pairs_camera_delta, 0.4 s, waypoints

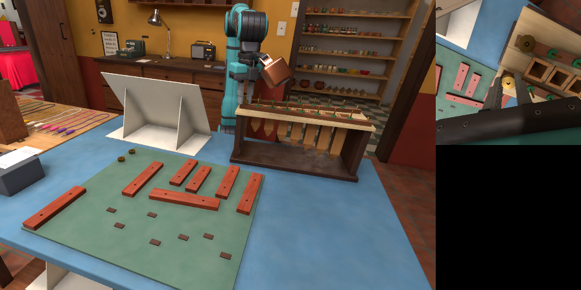R 91 -155 813, -4 88 47, 92 -14 35, 22. Base. Camera 1248, 4 -88 -47

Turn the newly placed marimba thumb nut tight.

position x=+0 y=+0 z=+0 rotation rx=-2.8 ry=+51.5 rz=+27.7 grip=-6 | base forward=+1 left=-1 turn_left=+0.0
